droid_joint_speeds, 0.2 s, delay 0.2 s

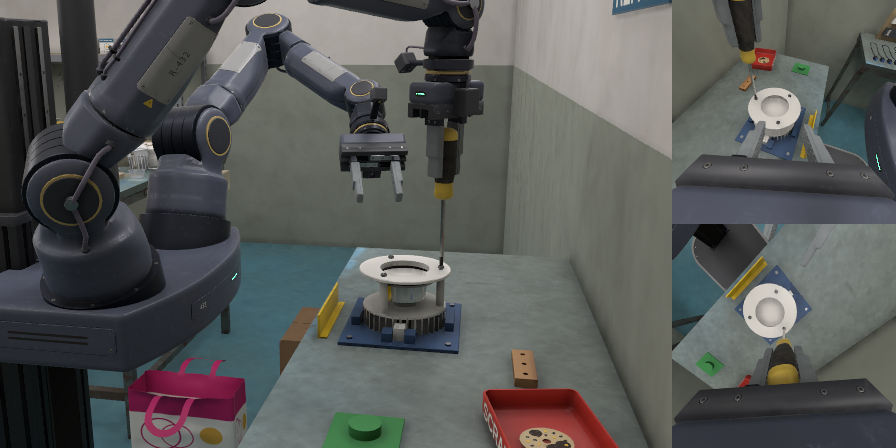R joints -26 46 12 66 -24 82 -102, 511 21 245, -1 1 -100, 60 80 0, 29. L joints 72 41 75 122 -9 34 -76, 405 128 182, 22 -79 -57, -96 -27 0, 52. Torso joints 504. Base. Camera 543 -1013 415, -17 95 -24, 98 18 0

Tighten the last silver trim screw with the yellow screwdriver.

[-0.24, -0.02, -0.46, 0.04, 0.29, -0.10, 2.07, 1.00, 0.00, 0.00, 0.00, 0.00, 0.00, 0.00, 0.00, 0.52, 0.000, 0.000, 0.000, 0.00]
